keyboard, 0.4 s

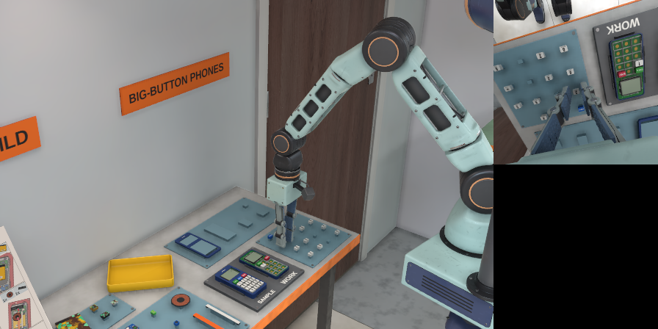R 103 866 1318, 0 100 0, -62 0 -78, 22. Base. Camera 898, 0 44 90, 100 0 0

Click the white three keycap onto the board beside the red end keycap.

> x22
